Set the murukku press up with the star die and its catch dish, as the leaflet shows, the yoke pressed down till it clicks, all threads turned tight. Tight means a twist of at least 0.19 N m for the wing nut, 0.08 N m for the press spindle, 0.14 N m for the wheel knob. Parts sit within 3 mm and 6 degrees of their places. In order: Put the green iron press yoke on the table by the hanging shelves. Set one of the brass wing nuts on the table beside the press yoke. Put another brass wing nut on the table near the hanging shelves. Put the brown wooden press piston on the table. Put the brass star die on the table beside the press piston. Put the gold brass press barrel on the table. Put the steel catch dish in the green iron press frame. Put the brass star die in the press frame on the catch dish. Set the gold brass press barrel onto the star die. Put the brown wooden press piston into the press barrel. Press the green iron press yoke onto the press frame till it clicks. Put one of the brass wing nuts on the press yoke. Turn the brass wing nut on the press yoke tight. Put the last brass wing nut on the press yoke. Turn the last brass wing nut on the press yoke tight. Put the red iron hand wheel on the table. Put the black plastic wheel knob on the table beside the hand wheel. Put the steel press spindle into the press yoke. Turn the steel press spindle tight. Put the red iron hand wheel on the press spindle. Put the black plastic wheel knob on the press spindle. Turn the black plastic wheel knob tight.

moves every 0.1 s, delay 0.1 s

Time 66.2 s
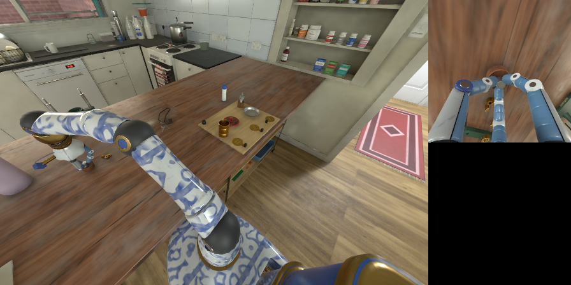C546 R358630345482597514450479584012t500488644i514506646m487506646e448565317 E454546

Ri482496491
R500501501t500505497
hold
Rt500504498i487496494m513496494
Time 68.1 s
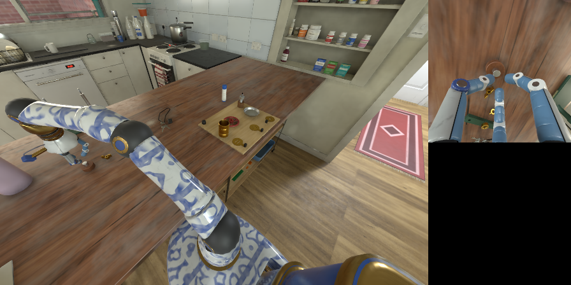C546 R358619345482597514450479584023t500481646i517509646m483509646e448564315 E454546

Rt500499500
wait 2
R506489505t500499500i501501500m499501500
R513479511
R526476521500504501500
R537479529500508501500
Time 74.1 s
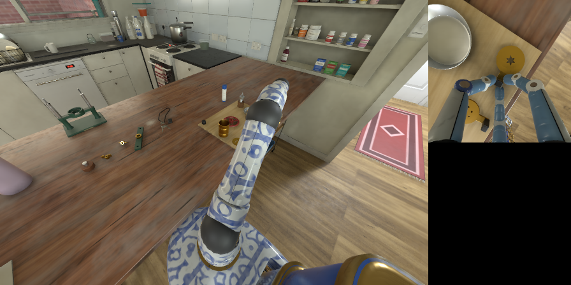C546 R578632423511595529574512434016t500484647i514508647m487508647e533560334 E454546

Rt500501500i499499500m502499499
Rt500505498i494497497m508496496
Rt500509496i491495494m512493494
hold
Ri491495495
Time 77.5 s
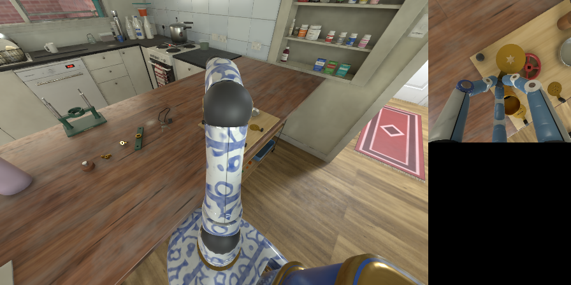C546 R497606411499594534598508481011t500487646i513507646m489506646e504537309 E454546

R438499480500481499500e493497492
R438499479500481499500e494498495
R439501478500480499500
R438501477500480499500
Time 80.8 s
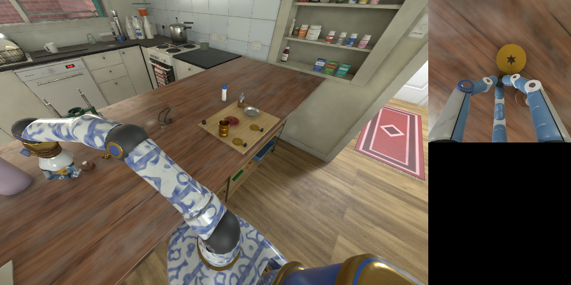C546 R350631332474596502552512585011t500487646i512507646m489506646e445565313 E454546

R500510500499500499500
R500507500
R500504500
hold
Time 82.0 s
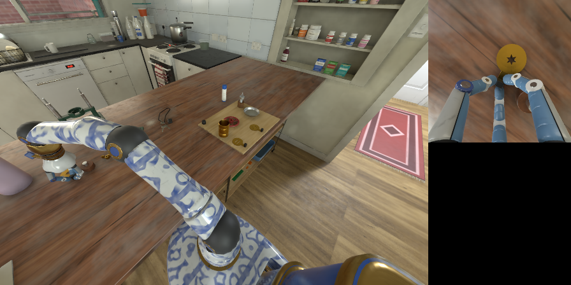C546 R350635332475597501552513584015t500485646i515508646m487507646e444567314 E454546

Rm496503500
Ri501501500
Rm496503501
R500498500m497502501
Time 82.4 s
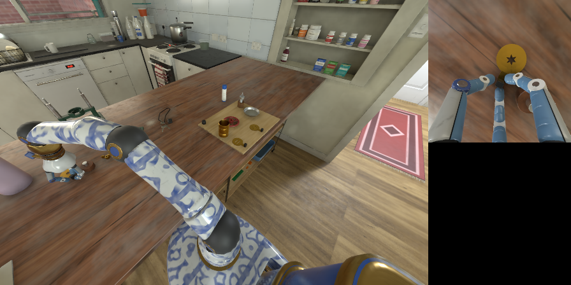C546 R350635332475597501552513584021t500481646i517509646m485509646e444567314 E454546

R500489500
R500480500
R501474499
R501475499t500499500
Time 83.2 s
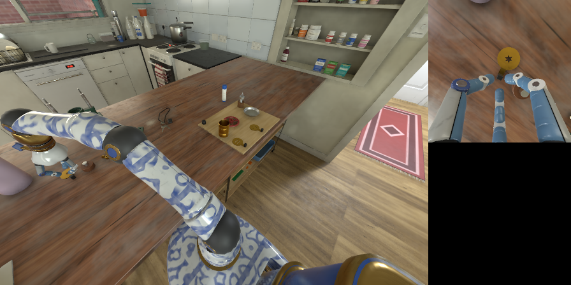C546 R350624332475597501552513584024t500480646i517509646m482510647e444566312 E454546

hold
hold
hold
R505488504t500494500i505504500m495503500
R513477509t500488500i510506500m490505500
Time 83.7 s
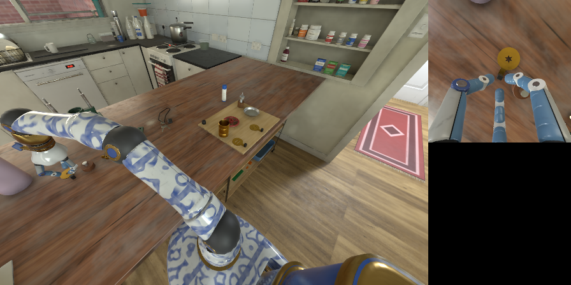C546 R350624332475597501552513584024t500480646i517509646m482510647e444566312 E454546

R526471518500503500500t500484500i514509500m487508500
R537472526501507499500t500482500i516509500m485509500
R545476531503511500500t500486500i514508500m487508500
R550480533504513501500t500491500e545467500
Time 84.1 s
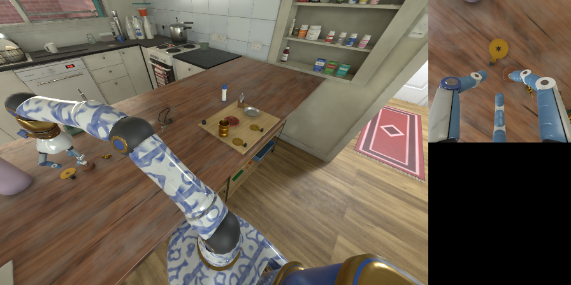C546 R360613339475597503556512582055t500464647i530518646m470518647e452558313 E454546

R554483533504514502500
R555485533504515503500
R555487531504516503500
R555488530503517502500
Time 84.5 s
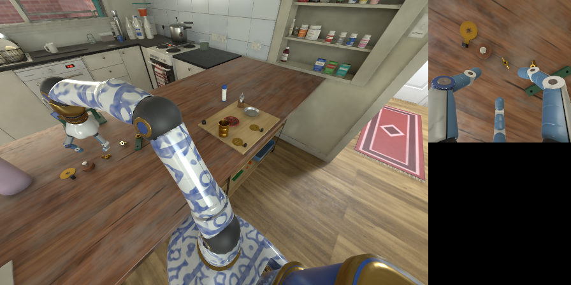C546 R381606353473595514571510570074t500455647i539522646m462522647e472544310 E454546

R556490530501518501500
R557491529500518501500
R558491528499518501500
R558491527498518500500
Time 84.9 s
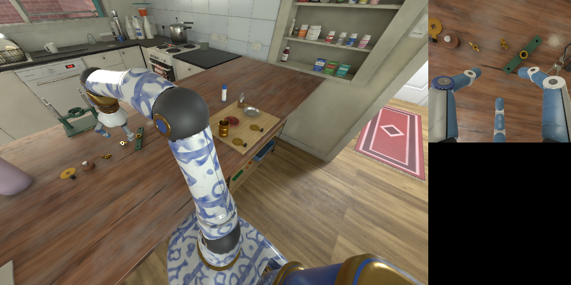C546 R405602366474594523586512550074t500455647i539523646m461523647e486537302 E454546

R558492526498519499500
R559493525498519499500
R559493523498519500500
R560494522498519500500
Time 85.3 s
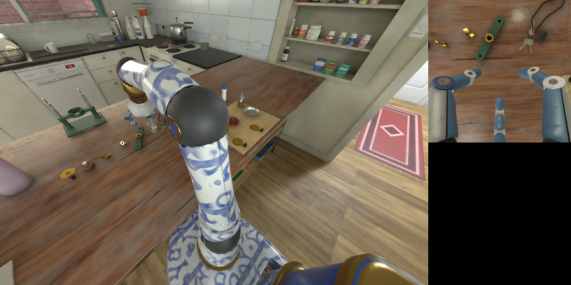C546 R433598378481594527597514521074t500455647i539523646m461523647e494534295 E454546

R561495521499519498500
R560495520499518497500
R561496520499517496500
R562497518500517496500
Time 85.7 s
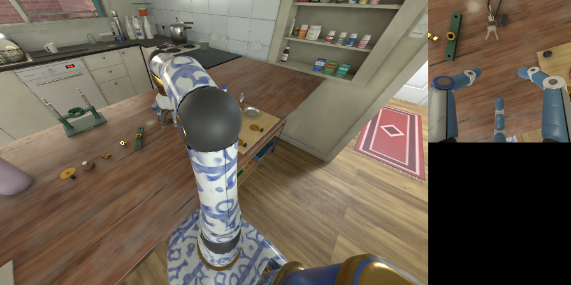C546 R459596386490595529599512495074t500455647i539523646m461523647e498533294 E454546

R562498516501516496500
R563499514502515497500
R564502514502514497500
R563506512503513498500
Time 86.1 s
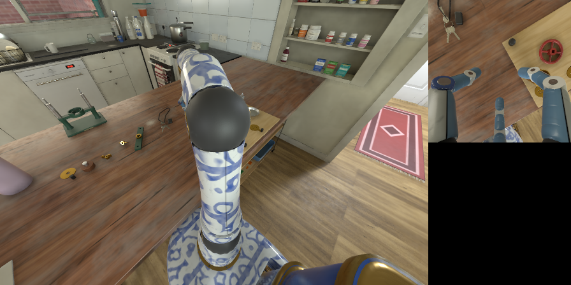C546 R482595392499595531596509475074t500455647i539523646m461523647e500533293 E454546

R558511509502509499500
R552516506502506499500
R536520505
R521521502
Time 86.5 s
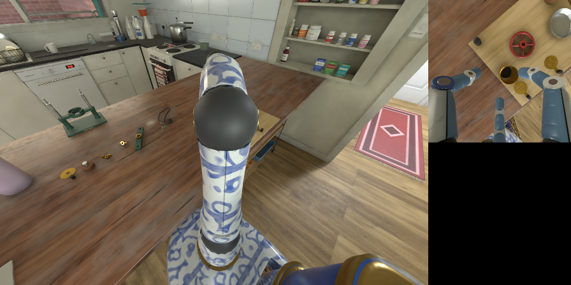C546 R507599396505594533592509462074t500455647i539523646m461523647e503533294 E454546

R509514501
R503506500
hold
hold
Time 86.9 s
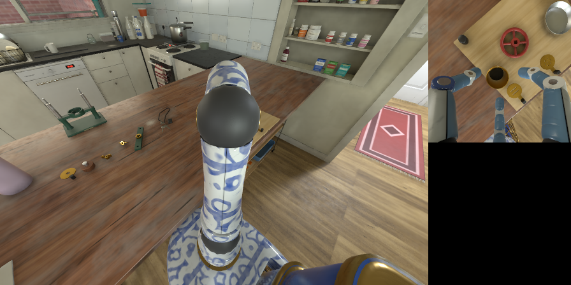C546 R513606397506594534592508461074t500455647i539523646m461523647e504533295 E454546

hold
hold
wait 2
R500510501
R500519502
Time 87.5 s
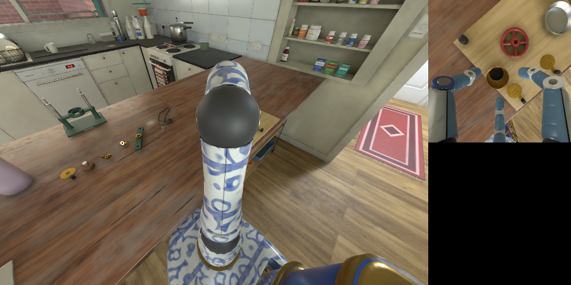C546 R513607397506594534592508461074t500455647i539523646m461523647e504533296 E454546

R500521502
R500518500
R500516500
R500516500
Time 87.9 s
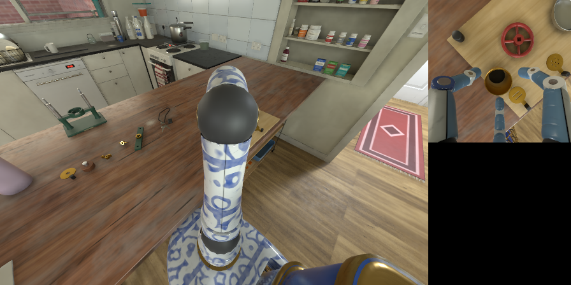C546 R513614397506594534592508461074t500455647i539523646m461523647e504534297 E454546

R500516500e504502504
R500515500500501501500t500503500i498499500m502498500
R501509500t500505500i496498500m504497500
R500504500t500505500
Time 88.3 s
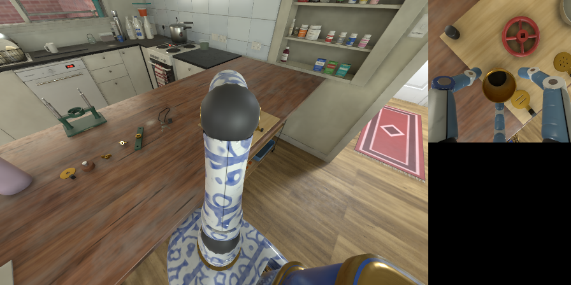C546 R513620397505594534591509461072t500456647i538522646m462522647e505534299 E454546

Rt500505500i496498500m504498500
Rt500505500i496498500m505498500
R500499500t500505500i496498500m505498500
Rt500505500i496498500m504497500
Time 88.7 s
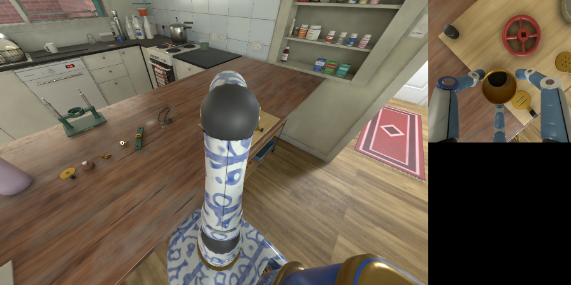C546 R513621397505594534591509461060t500463647i534520646m467519647e505534300 E454546

Rt500505500i496498500m504497500
Rt500500499i496498501m500499500
Rt500499500i496498501
Rt500505499i497498499m505497498
Rt500513497i490494496m514492495
Rt500518494i483489492m521488492
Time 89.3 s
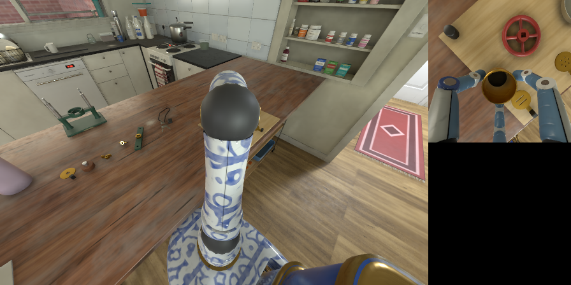C546 R513621397505594534591509461055t500465647i530517647m469518647e505534299 E454546

Rt500519494i480488492m522487492
Rt500518494i481488492
hold
R500498500m521486491
R500492500
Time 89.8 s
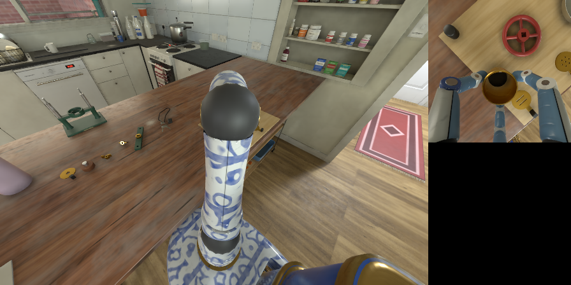C546 R513621397505594534591509461052t500467646i528517646m470518646e505534300 E454546

R500484500
R500477499
R500474499
R500476500
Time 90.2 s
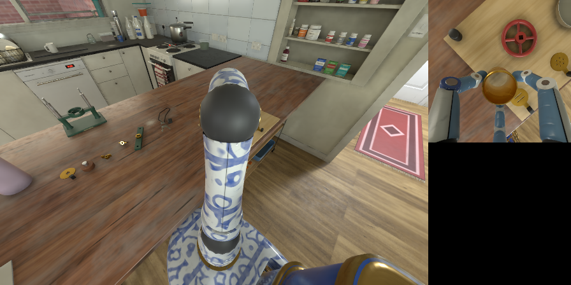C546 R513615397505594534591509461052t500467646i528517646m470518646e505534298 E454546

R500478500
R500486500
hold
hold
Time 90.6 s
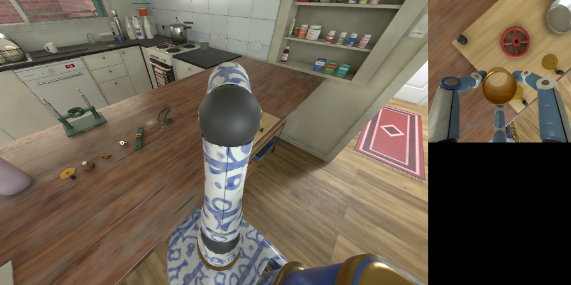C546 R513607397505594534591509461052t500467646i528517646m470518646e504533296 E454546

hold
R494488499500499500500
R487477498m520485492
R472473495499496500500
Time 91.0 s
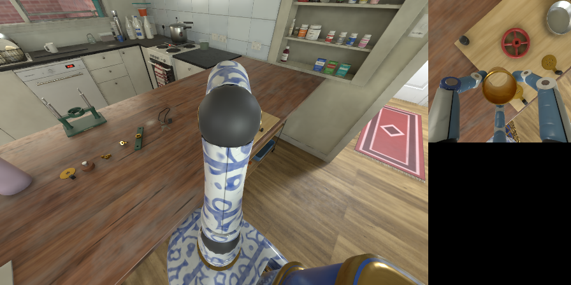C546 R511604397505594534592509461052t500467646i528517646m470518646e504533296 E454546

R458477492499493500500
R447484490499491501500
R441490487498489502500
R438494485498486503500
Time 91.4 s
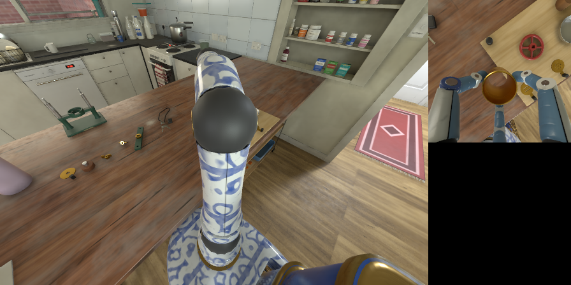C546 R493596394501594533595509471052t500467646i527517646m469517646e502533293 E454546

R437497484498485503500
R438500481499484503500
R439502481500484502500
R440502479500484502500
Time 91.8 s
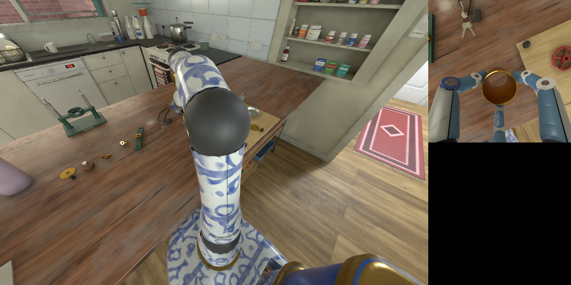C546 R467596387491595530599512492052t500467646i527517646m469517646e500532291 E454546

R440503478500484501500i483487492m522486491
R440505477500483501500
R441506476500483501500
R442507475500484500500
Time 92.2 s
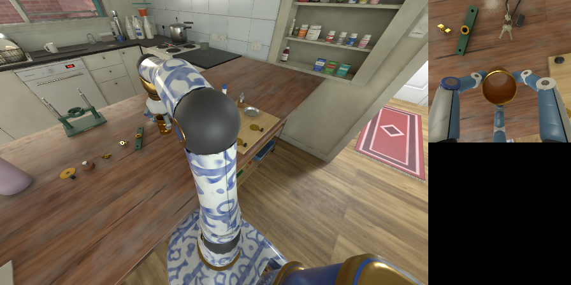C546 R441598378484595527598512516051t500467646i527517646m469517646e496533292 E454546

R443508474501484500500
R443510472501485500500
R445511471500486500500e485506515
R445514471500487500500e482507517
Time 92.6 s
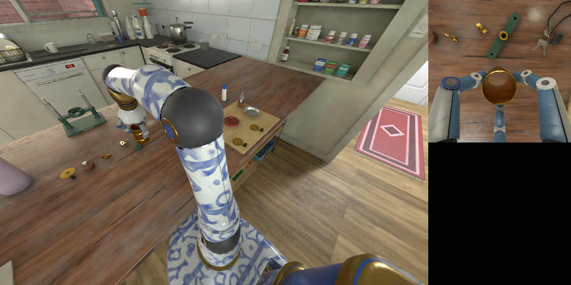C546 R413603365479595523591511539051t500467646i527517646m469517646e489535298 E454546

R448517472501488500500e479508515
R451523471501490500500e477509512
R459526474501493501500i484487492e479510510
R473527482e484508508
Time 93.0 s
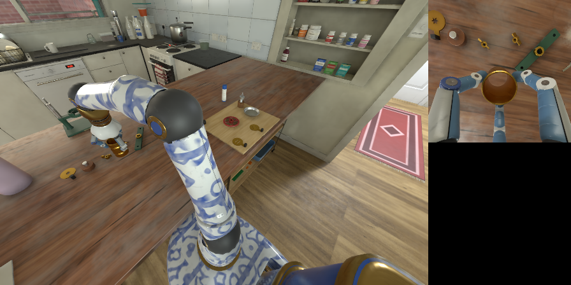C546 R395611355477595521585509551051t500467646i527517646m469517646e482538303 E454546

R485525489e489505505
R495515496
R500505499
R501499500
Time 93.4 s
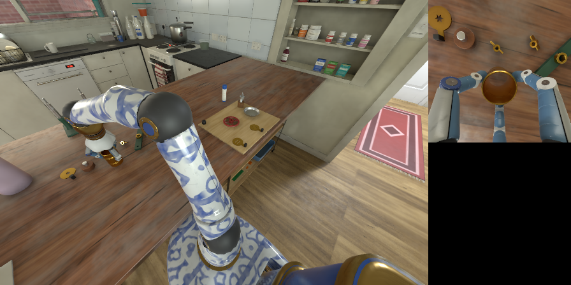C546 R389620351476595521584510553051t500467646i528517645m470517646e476541305 E454546

hold
R500499500
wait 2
R500504500499500499500
R500508501498500499500
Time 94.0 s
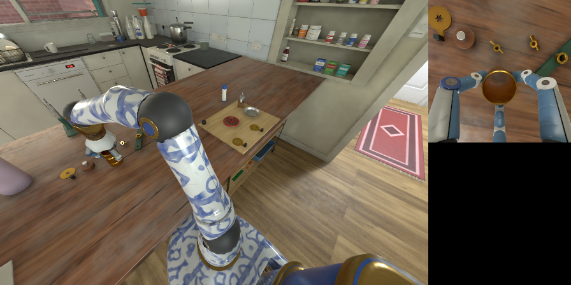C546 R389620351476595521584510553051t500467646i528517645m470517646e476541305 E454546

R500509501
R500506501
R500503500
hold
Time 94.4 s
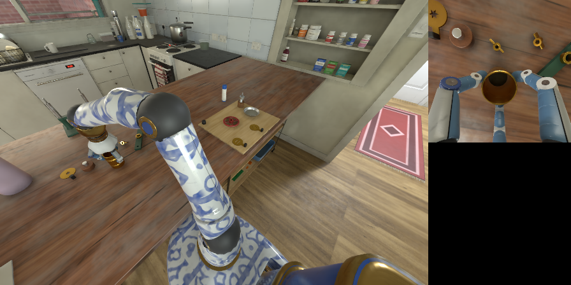C546 R389624351476595519584510553051t500466646i528517645m470517646e475542307 E454546

hold
R500501500t500509498i492493498m511493497
Rt500501500i499500500m500500501
Rt500499500i501500500m499500500
Rt500499500i501501500m499501500
Rt500498500i501501500m498501500
Rt500498500i502501500m498501500
Rt500494499i506503500m495503499
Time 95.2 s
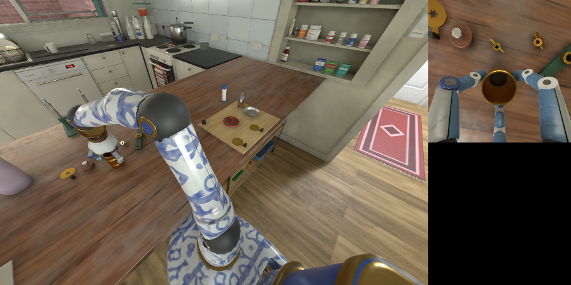C546 R389624351476595520584510553056t500464647i530518646m468519647e475542307 E454546

Rm496502500
Rt500496500i504502501
Rm499500500
R501495500
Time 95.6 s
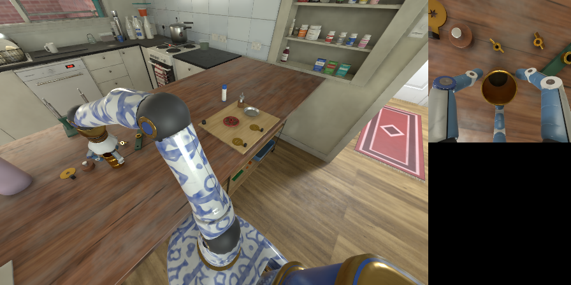C546 R389624351476595520584510553068t500458646i536521646m463521647e475542307 E454546

R501486500i501500500
R500479500
R500476500
R500476500
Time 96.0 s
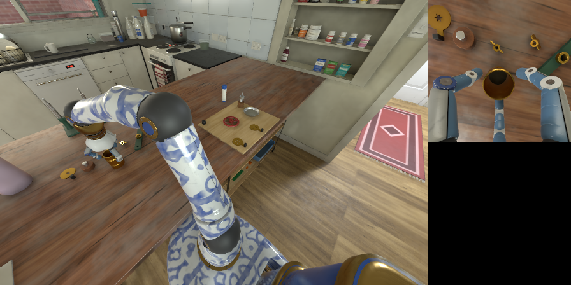C546 R389619351476595520584510552068t500458647i536521647m463521647e476541306 E454546

R500477499
R500482499
R500491500
hold
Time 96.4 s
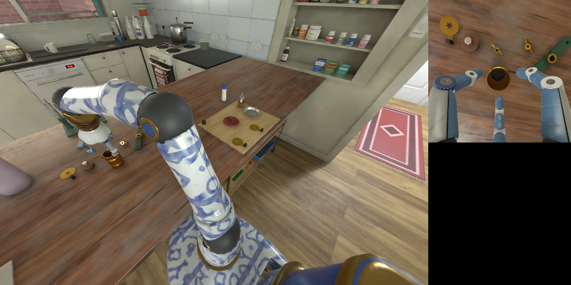C546 R389610351476595520585510552069t500458647i537521647m463521647e477540305 E454546

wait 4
R500499500
hold
hold
hold
R505489505t500506500i495497500m505498500
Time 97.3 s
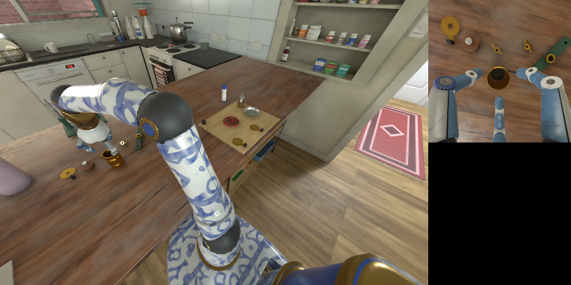C546 R389609351476595520585510552069t500458647i537521647m463521647e477540305 E454546

R512478512500499500500t500511500i490495500m510495500
R526475522501498499500t500512500i489494500m510494500
R538479532502496498500t500513500i489494500m510494500
R547484539503495497500t500513500i489494500m510494500
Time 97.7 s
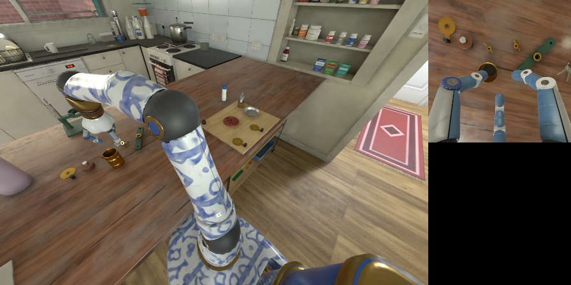C546 R396601357477595520583509554047t500469647i527516647m472516647e480539304 E454546

R552489541504494497500t500502499i498499499m502499499
R554494540505493496500t500507497i491495496m510495496
R555496539506492495500t500503500i496498500m503498500
R557498539506492494500t500503501i498499501m502499501
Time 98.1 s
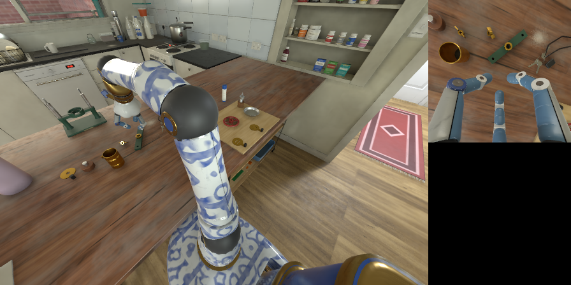C546 R418597374479595524578502563028t500478645i519511645m481511645e488536303 E454546

R557499537506491494500t500501501i500500502m501500502e517498501
R558500536506491493500t500504498i495497498m505497498
R559500535506491492500t500510496i487492494m513493494
R559502533506491491500t500499501i500500501m500500501
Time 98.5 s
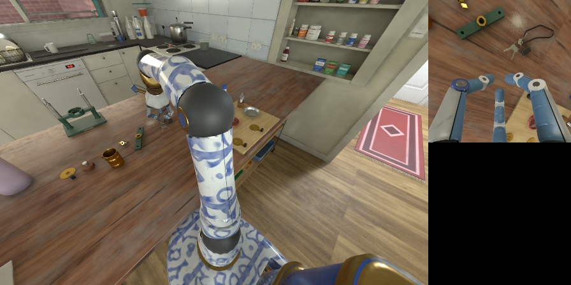C546 R443597390484594529569490572020t500482645i515509645m484509645e495535302 E454546

R560502532505490491500t500496502i504502502
R560503531504490491500m494503503
R561504530504490491500
R562504529503490491500
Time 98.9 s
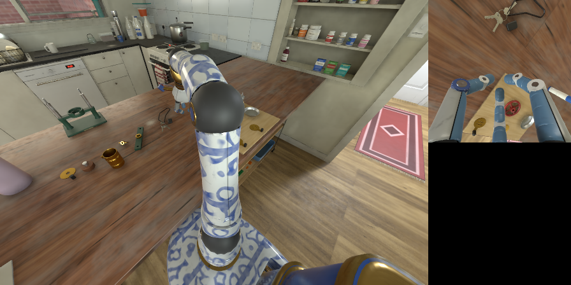C546 R471598405491594533553476581023t500480646i517509646m483510646e501536306 E454546

R562505527503491491500
R563505527503491491500
R563506525502491491500e519508517
R563507524501491491500
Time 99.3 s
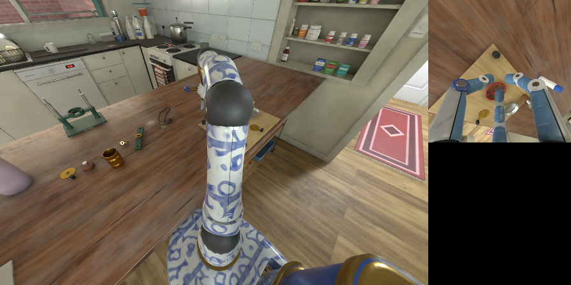C546 R495600414497594535540469586023t500480646i517510646m483510646e505538311 E454546

R564508523501492492500
R565508521501492493500
R565510519501492493500
R565513518501493494500
